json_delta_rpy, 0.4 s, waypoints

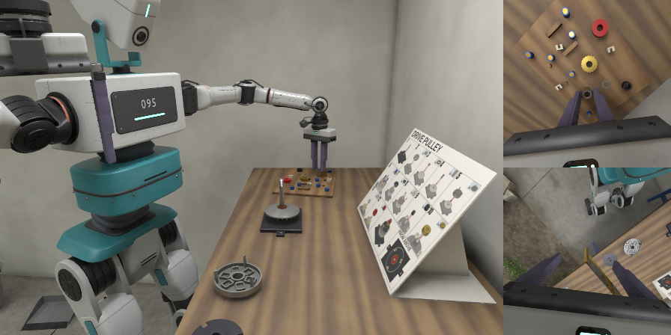R 320 -339 1160, 0 1 -100, 44 90 1, 128. L 379 652 869, 0 0 -100, -94 34 0, 31. Camera 765 -570 1273, -48 83 -30, 87 49 -5

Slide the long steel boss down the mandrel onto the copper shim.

{"right": {"position": {"x": -0.2, "y": 0.2, "z": 0.0}}, "left": {"position": {"x": 0.2, "y": -0.1, "z": -11.1}, "grip": 0.08}}
